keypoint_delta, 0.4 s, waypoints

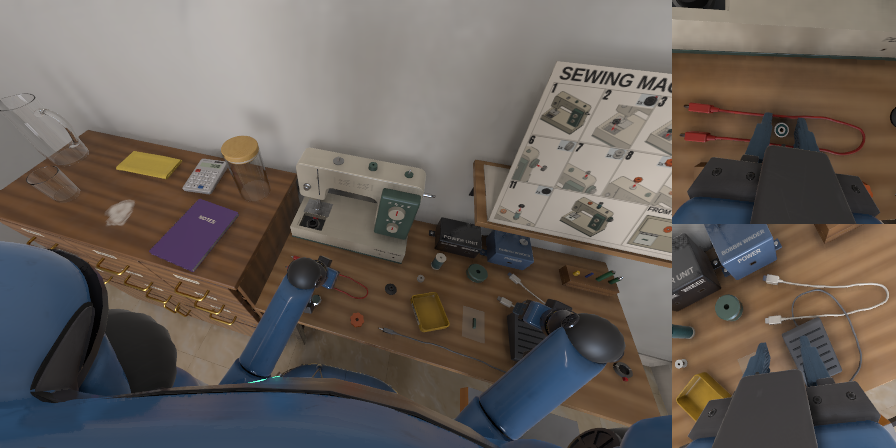R 482 649 192, 27 87 42, 85 0 -53, 44. L -24 731 343, 21 88 43, 90 0 -44, 34. Base. Camera 757, 0 81 59, 100 0 0

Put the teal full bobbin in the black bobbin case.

L500500500494499503506499497 B500500500
